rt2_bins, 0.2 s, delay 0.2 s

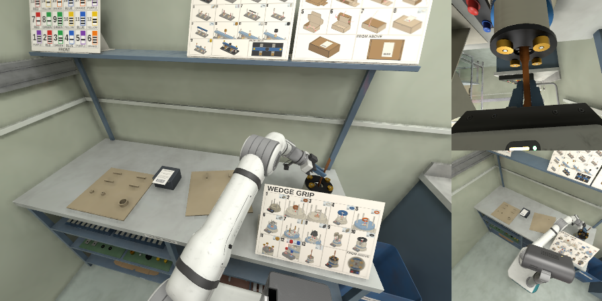R -373 -643 198, -86 0 -51, 0 -100 -1, 12. Base. Head -77 36. Camera -58 64 780, 18 -79 -59, -98 -22 0

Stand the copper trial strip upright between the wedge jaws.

0 128 128 127 128 128 128 230 128 128 128 128 128
